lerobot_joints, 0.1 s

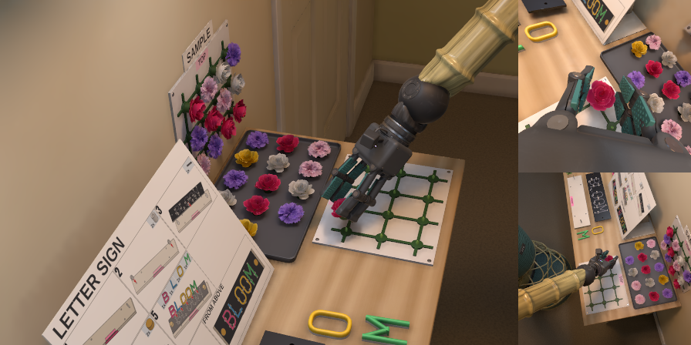R joints 143 23 28 122 31 -8 89, 679 14 83, 28 64 -71, 91 -41 -1, 45. Torso joints 435. Base. Camera 111 869 963, 52 -58 -62, -77 -63 -5
{"j1.pos": 143.3, "j2.pos": 22.7, "j3.pos": 28.5, "j4.pos": 121.6, "j5.pos": 31.5, "j6.pos": -7.9, "j7.pos": 88.8, "grip.pos": 40, "t1.pos": 434.9, "forward.pos": 0.0, "left.pos": 0.0, "turn_left.pos": 0.0}

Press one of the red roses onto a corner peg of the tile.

{"j1.pos": 142.2, "j2.pos": 23.1, "j3.pos": 28.7, "j4.pos": 121.8, "j5.pos": 31.3, "j6.pos": -7.0, "j7.pos": 88.2, "grip.pos": 30, "t1.pos": 435.0, "forward.pos": -0.2, "left.pos": 0.0, "turn_left.pos": 0.0}
